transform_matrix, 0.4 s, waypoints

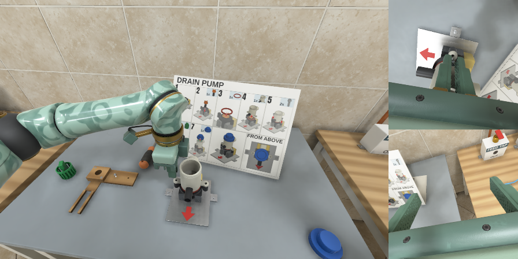R 433 -422 389, 77 -7 -64, -8 -100 3, 110. L 465 107 115, -1 0 -100, 100 0 -1, 8. Base. Head 8 39. Camera 193 11 487, 77 10 -63, 13 -99 0
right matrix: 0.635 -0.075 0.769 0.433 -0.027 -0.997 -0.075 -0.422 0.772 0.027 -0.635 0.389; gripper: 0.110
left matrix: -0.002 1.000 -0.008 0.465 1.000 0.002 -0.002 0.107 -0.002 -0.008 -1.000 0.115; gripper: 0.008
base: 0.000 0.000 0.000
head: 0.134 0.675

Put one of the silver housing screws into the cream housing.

left matrix: -0.003 1.000 -0.008 0.465 1.000 0.003 -0.004 0.105 -0.004 -0.008 -1.000 0.104; gripper: 0.000
